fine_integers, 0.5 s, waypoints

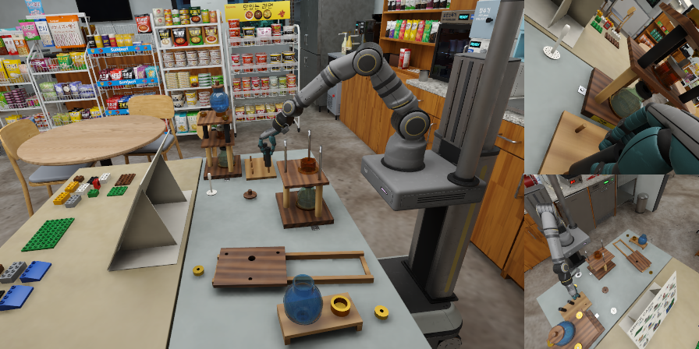R 535 -207 109, 0 0 -100, 90 -43 0, 14, tips 13 25 105, 18 51 105, 4 54 105. Base. Camera 650 969 615, -6 -89 -46, -99 10 -5
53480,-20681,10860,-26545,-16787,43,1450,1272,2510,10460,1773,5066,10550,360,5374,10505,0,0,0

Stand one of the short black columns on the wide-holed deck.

49921,-14456,20845,-26012,-17671,22,0,1367,3445,10232,1781,4449,10384,351,4971,10404,-2,4,0
